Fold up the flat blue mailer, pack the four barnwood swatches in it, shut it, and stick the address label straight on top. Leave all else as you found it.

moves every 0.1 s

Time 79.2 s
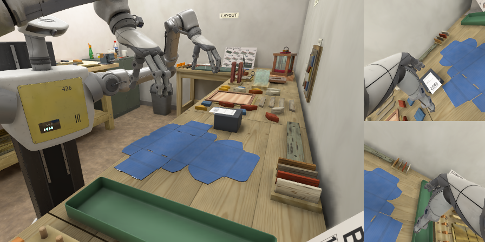C522 R479530386500600500578500438104t509490633i525612635m507613635r489613631e401499339 L524534493500600500422500562104t509510633i525388635m507387635r489387631e475544565

R498499500 L498499500
R498498500 L498497500
R498494500e501496501 L499493500e500494500
R498488500e501490500 L499488500e500489500
R498483499e502484500 L498483500e500484500
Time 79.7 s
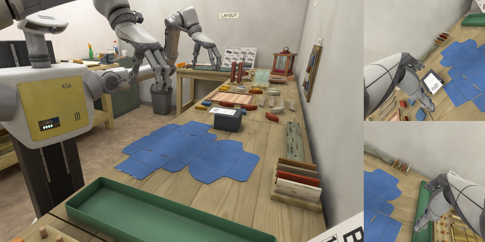C522 R479527386500600500578500438104t509490633i525612635m507613635r489613631e400497340 L524530493500600500422500562104t509510633i525388635m507387635r489387631e475541565

R498479500e502481500 L497479500e500480500
R499475500e501478502 L498475500e500476500
R499473500e501477503 L499472500e500473499
R498476500e501479501 L499475499e500476499
R498477500e501480501 L498477499e500478500
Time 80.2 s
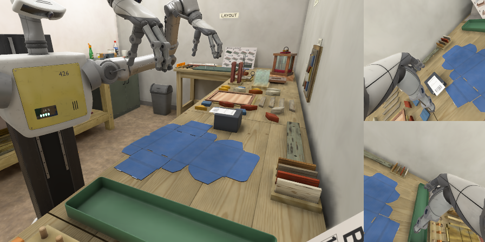C522 R479515386500600500578500438104t509490633i525612635m507613635r489613631e400484340 L524518493500600500422500562104t509510633i525388635m507387635r489387631e475528565

R498479499e501481501 L498479500e500480500
R498481499e502483500 L498481500e500482500
R499480500e502482500 L498480500e500481500
R499479500e502480501 L498478500e500479500
R498478500e501479501 L498477500e500478500
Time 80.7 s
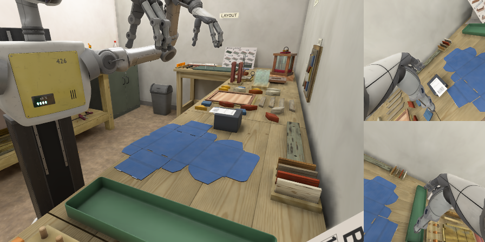C522 R479503386500600500578500438104t509490633i525612635m507613635r489613631e400473340 L524506493500600500422500562104t509510633i525388635m507387635r489387631e475517565

R498478500e501480501 L498477500e500478500
R498479500e502482501 L498480500e500480500
R498480500e502482501 L498480500e500480500
R498480500e501481501 L499479500e500480500
R498481500e501482500 L498481500e500481500
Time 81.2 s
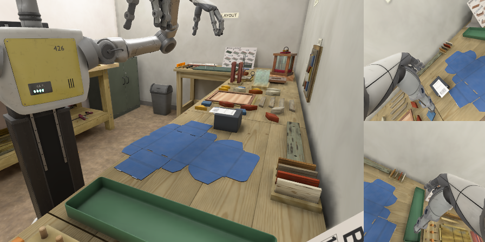C522 R479492386500600500578500438104t509490633i525612635m507613635r489613631e400462340 L524495493500600500422500562104t509510633i525388635m507387635r489387631e475506565

R498480499e502482500 L498480499e500481500
R498478500e502481501 L498478499e500479500
R498480500e502481501 L498479500e500480500
R498480500e501481501 L498479500e500480500
R498481500e501482500 L498481500e500481500
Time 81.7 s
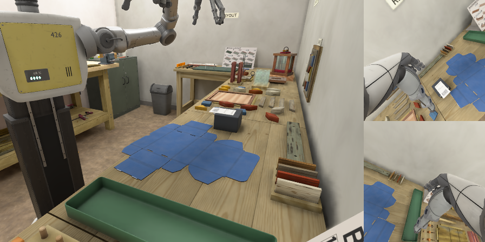C522 R479481386500600500578500438104t509490633i525612635m507613635r489613631e400451340 L524484493500600500422500562104t509510633i525388635m507387635r489387631e475495565

R498484500e502484499 L498484500e500484501
R498490499e502488499 L498489500e500489501
R498495499
hold
hold
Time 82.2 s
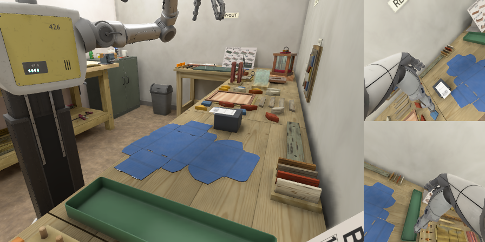C522 R479478386500600500578500438104t509490633i525612635m507613635r489613631e400446339 L524481493500600500422500562104t509510633i525388635m507387635r489387631e475491565

hold
hold
B499502500
B495509502
R499499501 B490520504
B484530506
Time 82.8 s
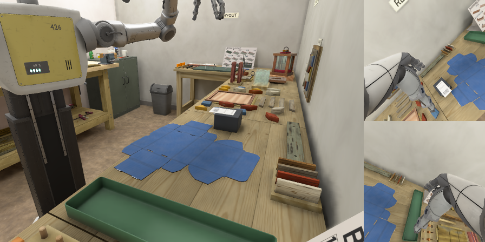C522 R480478389500600501579501438104t509490633i525612635m507613635r489613631e402446344 L524480497500600501421500562104t509510633i525388635m507387635r489387631e475491570

B479539507
B475547509
B473551510
B471553511
B471554511
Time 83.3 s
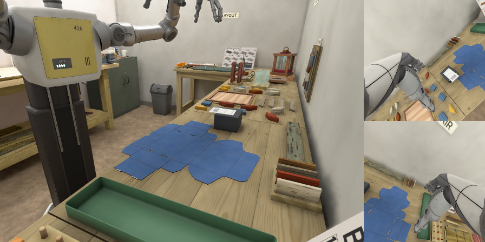C522 R488477424500600500581500441104t509490633i525612635m507613635r489613631e411446375 L528481533500600500419500559104t509510633i525388635m507387635r489387631e476491603

B472552510
B475547509
B478541508
B482533507
B488523505
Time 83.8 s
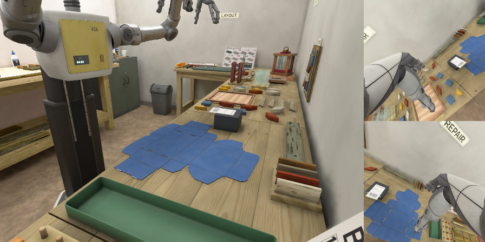C522 R493477456500600500583500444104t509490633i525612635m507613635r489613631e418446403 L530481567500600500417500556104t509510633i525388635m507387635r489387631e475490634

B494512502
hold
hold
hold
hold
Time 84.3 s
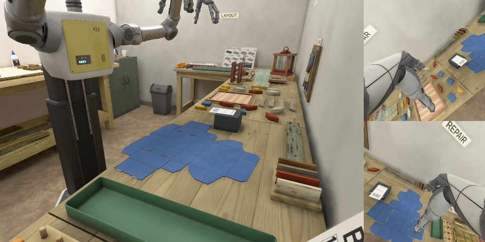C522 R494478458500600500583500444104t509490633i525612635m507613635r489613631e419446406 L530480569500600500417500556104t509510633i525388635m507387635r489387631e476490637

hold
hold
hold
hold
R498499498
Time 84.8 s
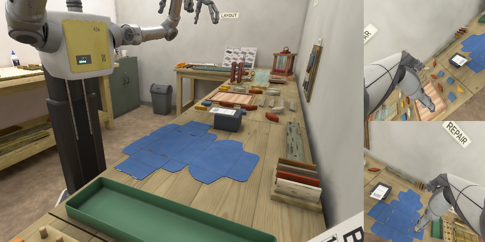C522 R494477459500600500583500444104t509490633i525612635m507613635r489613631e419446407 L530481570500600500417500556104t509510633i525388635m507387635r489387631e475491638

L498499500i499500500m500507500r500502500
Li496500500m499528494r499521500
Li493500500m499554474r499555485
Li493500500m500555451r500563458
Lm501533458r501543444
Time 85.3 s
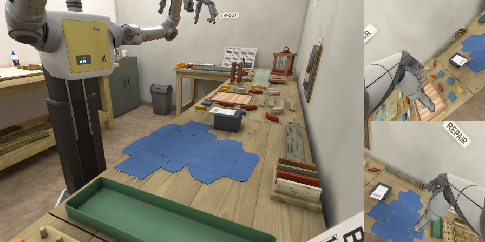C522 R494477459500600500583500444104t509490633i525612635m507613635r489613631e419446407 L531481570500600500417500556079t509510633i518388635m505442609r488442615e476491638

Lm501510477r502515458
Lm501502492
Lm500501494r501500494
Lr500500498
hold
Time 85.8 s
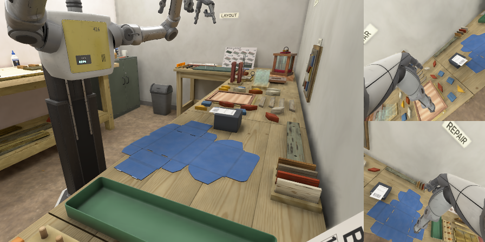C522 R494477459500600500583500444104t509490633i525612635m507613635r489613631e419446407 L530481570500600500417500556074t509510633i517388634m507453581r490457572e476491638

L499501498
L502507494500502500500
L505513490499504501500e505509497
L508520485499505501500e509514494
L510526480499506501500e511516492
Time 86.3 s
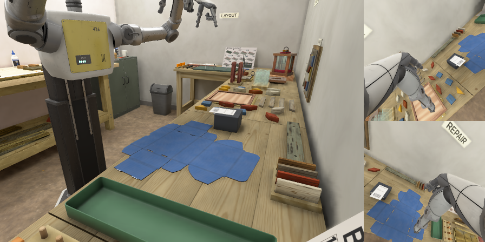C522 R494477459500600500583500444104t509490633i525612635m507613635r489613631e419446407 L533487566499600499420499560074t509510633i517388634m506453581r489457572e478494636

L510532474499508502500e512516491
L509537466499510501500e513519489
L508541459499512501500e518522483
L505543453499514501500e519523481
L500545447498516500500
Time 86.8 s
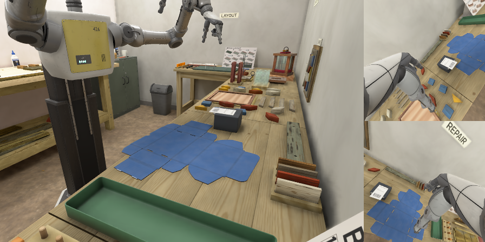C522 R494477459500600500583500444104t509490633i525612635m507613635r489613631e419446407 L539508546495600499434497575074t509510633i517388634m506453581r489457572e486504629

L495547441498518500500e520524476
L489546437498519500500e522521471
L482545435498520499500e521519470
L475542435498520498500e520516469
L470540438498520498500e519515467
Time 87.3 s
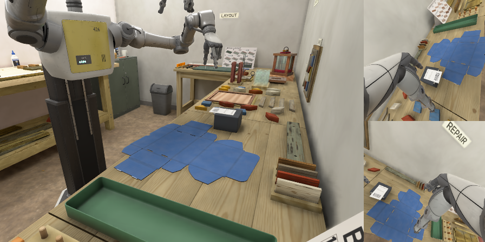C522 R494477459500600500583500444104t509490633i525612635m507613635r489613631e419446407 L532533512495600500464498593074t509510633i517388634m506453581r489457572e497513613

L466536442498520498500e518512466
L464533448498520498500e516508468
L464529455498519498500e514505470
L465525462499516498500e512504472
L467521469499514498500e510502475
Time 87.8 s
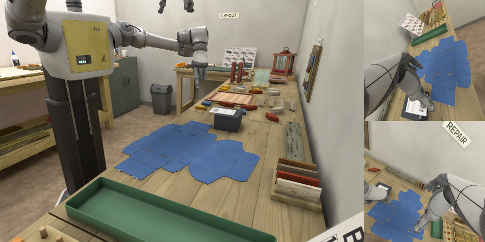C522 R494477459500600500583500444104t509490633i525612635m507613635r489613631e419446407 L515551486498600501499499600074t509510633i517388634m506453581r489457572e506517596

L473517477499512499500e508500479
L479513484499509499500e505502485
L485508489499506499500e503502490
L491503495e502500494
L496500498500501500500
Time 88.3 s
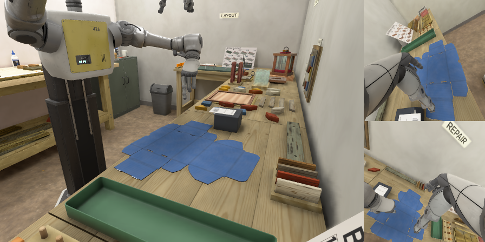C522 R494477459500600500583500444104t509490633i525612635m507613635r489613631e419446407 L505558478500600500514500599074t509510633i517388634m506453581r489457572e508516589

hold
R498499500
hold
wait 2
L497498500
hold
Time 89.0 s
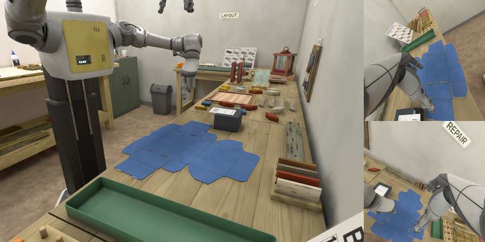C522 R494477459500600500583500444104t509490633i525612635m507613635r489613631e419446407 L505558477500600500514500599074t509510633i517388634m506453581r489457572e509516589

hold
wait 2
Ri498500500m499486499r500495501
Ri495500500m498458489r499471498
Ri493500500m499440463r499437474
Ri494500499m501453449r501439447
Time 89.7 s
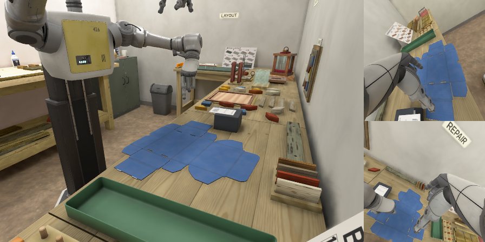C522 R494477459500600500583500444079t509490633i519612635m505558611r483561618e419446407 L505558477500600500514500599074t509510633i517388634m506453581r489457572e509516589

Rm502478459r505467448
Rm501495481r502494470
Rm501499494r500498491
Rr500499495
hold
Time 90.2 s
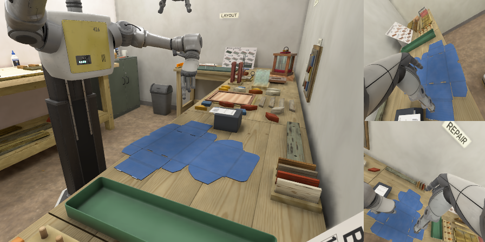C522 R494477459500600500583500444071t509490633i517608636m507547580r489543573e419446407 L505558477500600500514500599074t509510633i517388634m506453581r489457572e509516589

R498500502502500500500
R498503506505500500500
R497506512510500500500e501506496
R496509519515500500500e500507494
R495510525521501501500e501511492
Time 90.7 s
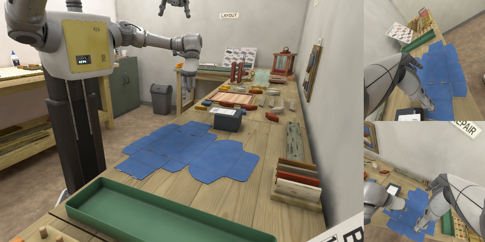C522 R493481467499598518583511445071t509490633i517608636m507547580r489543572e419448406 L505558477500600500514500599074t509510633i517388634m506453581r489457572e509516589

R493509531526502502500e501515490
R491506536532504504500e501518489
R489501541537507507500e501521488
R488494542543510510500e500524486
R488485541547513514500e499527484
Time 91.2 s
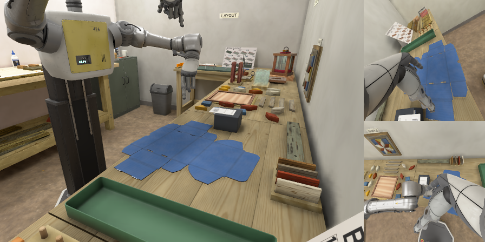C522 R489480491496565576571555456071t509490633i517608636m507547580r489543572e419456400 L505558478500600500514500599074t509510633i517388634m506453581r489457572e509516589

R490474536551516519500e499530484
R495464527555519525500e497531483
R503456514557522531500e495533482
R512453498559524537500e495537483
R524455479561525543500e493538483
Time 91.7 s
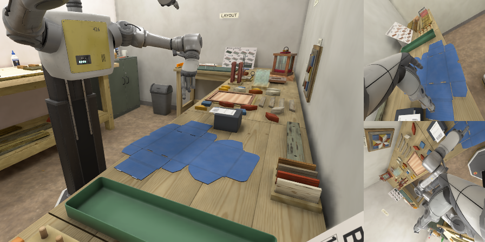C522 R493455500526473593518596523071t509490633i517607636m507547580r489543572e417471392 L505558478500600500514500599074t509510633i517388634m506453581r489457572e509516589

R535465461562525549500e491539483
R544481445562524553500e491540485
R549502433562524556500e489542485
R551527424562524559500e487541486
R546553422561524561500
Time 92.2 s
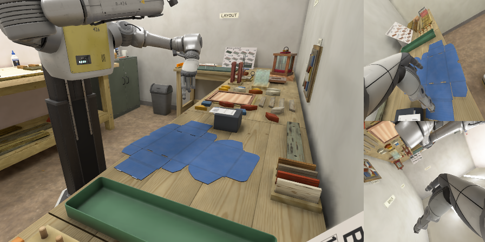C522 R521456463595476518484508598071t509490633i517607636m507547580r489543572e410488383 L505558477500600500514500599074t509510633i517388634m506453581r489457572e509516589

R536577426559524561500
R522594433557526559500
R507600444547528553500
R494591456532528544500
R484577464518527535500e491517497
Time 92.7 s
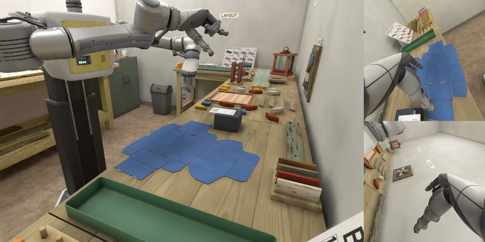C522 R528508431574566488557448563071t509490633i517607636m507547580r489543572e402505378 L505558477500600500514500599074t509510633i517388634m506453581r489457572e509516589

R477567469511525530500e492515498
R472561473509524528500e494513499
R469556476510524526500e496512500
R468551480512525523500e495518501
R469545485514525520500
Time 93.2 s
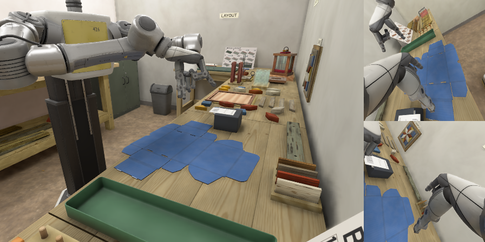C522 R511541418528595484595476519071t509490633i517607636m507547580r489543572e397514377 L505558477500600500514500599074t509510633i517388634m506453581r489457572e509516589

R471539489515525517500
R474532492513523514500e498518504
R478526494510519512500e498517504
R482520496507515509500e499514504
R486513497504511507500
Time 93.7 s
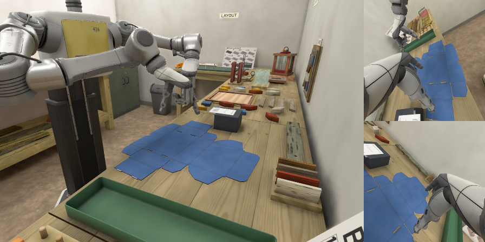C522 R498557414503600499598497481071t509490633i517607636m507547580r489543572e394523378 L505558477500600500514500599074t509510633i517388634m506453581r489457572e509516589

R491507499502506504500
hold
hold
R499499500500500500500
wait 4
R498498500
hold
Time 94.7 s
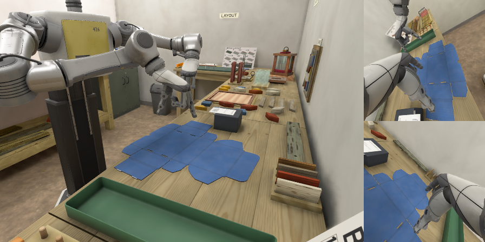C522 R496558414500600500597500477071t509490633i517607636m507547580r489543572e394524379 L505558477500600500514500599074t509510633i517388634m506453581r489457572e509516589

hold
hold
R507503509502500501500t501505501i499500500 L496506499499501499500t501495501i500508502
R515506517503500503500t501508501i499497500 L494513498499503497500t501492501i499511502
R519508519503500503500t502510501i500494500 L494516498499503496500t502490501i500513501
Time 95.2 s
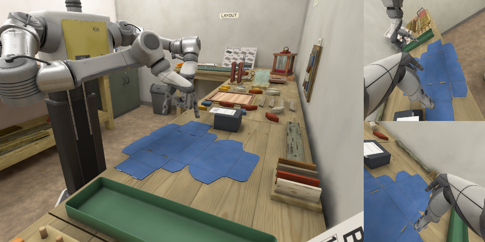C522 R501560419497600503597503477063t510496634i516605636m507547580r489543572e398525381 L503561477503600499517500599063t510504634i516397636m506453581r489457572e508518589

R519508519503500503500t501510500i500491500 L493516498499503496500t502490500i500511500
R517508519503500502500t501510499i500491499 L492516498499503497500t501491500i500509497
R517507518503499502500t502509497i500491496 L493515497499503497500t502491496i500509493
R517507518503499502500t502509493i500491493 L493515496499503496500t502491493i500509490
R517508518503500502500t502509491i500491491 L493515495499503496500t502490491i500509491
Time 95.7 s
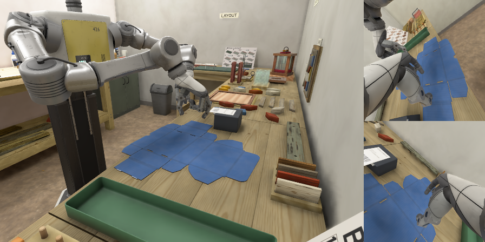C522 R511565429492599509597510479039t513512629i516589630m507547580r489543572e410527390 L501571475509600497522500597038t513488629i516414627m506453581r489457572e507525588

R518508518503500502500t502509491i500493493 L492515494499503496500t502493493i500504495
R518508519503500503500t501509499i501492499m500500499r500500498 L492515493499503496500t501496495i500503498
R517509518503500503500t500498501i500500499m499500500r500500499 L493514493499503496500t501498497
R516511518503500502500t500499498i500498497 L493513493499503497500t500498498
R515513517503500502500t500500497i500500497m500500501r500500501 L492514493499503497500t500498499
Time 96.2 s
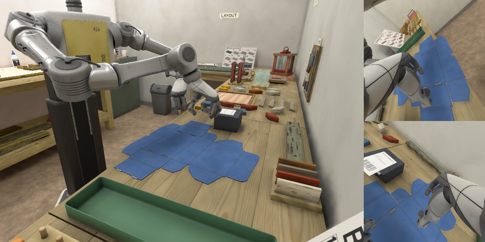C522 R521571440485598515596517479031t514517624i517582624m506547580r489543571e421528400 L498579471515599495528500596030t514482622i516419624m506453581r489457572e505532585

R514514516503500502500t500504499i500498500 L492514492499503496500t500497502i501506498m500500499r500500499
R512515516502500501500t501515498i502486496m500500498r500501498e514502519 L492513492499502496500t500499500i500500499m500499500
R511517516502500501500t500500499i500500499m500501500r500501500e513503519 L492514492500502497500i500499500
R510519515t500497499r500500501e511506519 L493514492
R509521514m500500501 L493514491
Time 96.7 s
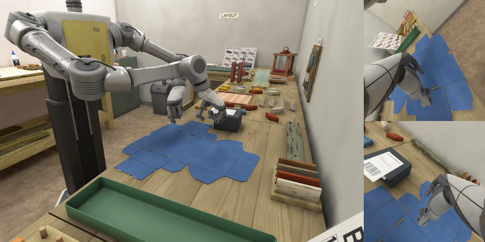C522 R528581448482597518596521480026t515521622i517580623m507547580r489544571e428530411 L494587467520598494531500595028t515480622i517419623m506452580r489457571e503539580

R508521513 L493513491m500501500r500500501
R507521514 L493513492
R507522514 L493513492
R506521513 L493512492
R503512507 L496507495
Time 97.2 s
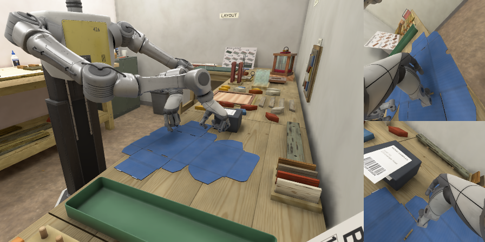C522 R533593456482597518596521480028t515520622i517581623m507547580r489543572e432534421 L492594462520598494531499595028t515480622i517419623m506453580r489457572e500546576

R500503502
hold
hold
hold
R500503500 L500505500
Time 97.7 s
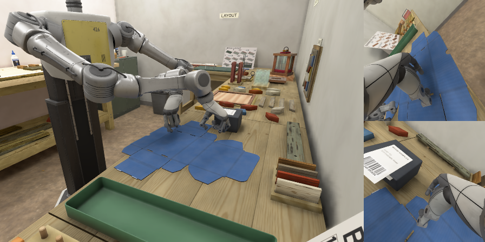C522 R533593456483597518596521480028t515520622i517581623m507547580r489543572e432535422 L492595462520598494531500595028t515480622i517419623m506453580r489457572e500546575

R501506500 L501511500
R501507500 L501513500
R501506500 L501511499
R500504500 L500506499
hold
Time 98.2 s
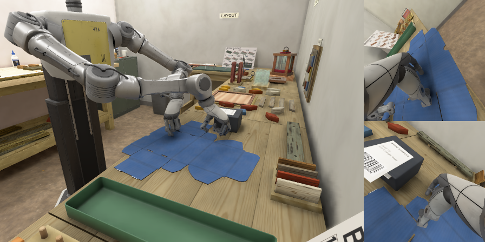C522 R534597456483597518596521480028t515520622i517581623m507547580r489543572e433536424 L492599462520598493531500595028t515480622i517420622m506453580r489457572e499549575

Li499498502
R499499500
L500504501t500499501
R499501500 L500505501i499497502
R499503499 L500507500
R499505499 L500508500i499497502
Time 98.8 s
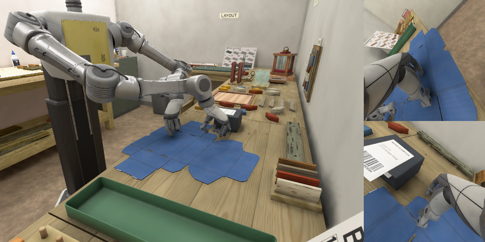C522 R534598456483597518596521480028t515520622i517581623m507547580r489543572e433536425 L492599462520598493532500595028t515480622i517420623m506453580r489457572e499549575

R498505499 L500510500i499496502
R497503500
R495500501
R494500501500499500500 Lt500498502i499495503
R494500501
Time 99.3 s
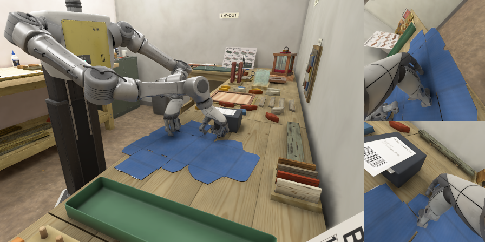C522 R532599457483597518596520481028t515520622i517581623m507547580r489543572e432538424 L492599462520598493531500595028t515481622i517420622m506453580r489457572e499549575

R494499501 Li499494503
R494500501
Lt500498502
R497500500501500500500i500497500 Li499493503
R498498499503500500500i500495500
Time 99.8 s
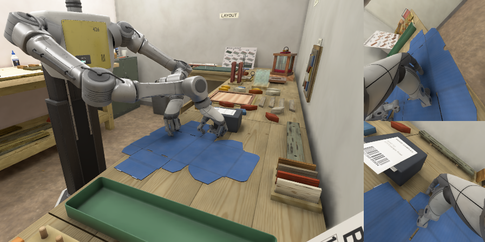C522 R531598457484597518596520481030t515520622i516585624m507547580r489543572e430539422 L492599462520598493532500595028t515480622i517420623m506453580r489457572e499549575

R499495498506500499500 Lt500498502
R498491496510500498500i501493500 Li498493504
R496488494514500497500e490501484 Lt500498502i498492504
R494488492516500497500i501493499
R493488490516501497500i501492498
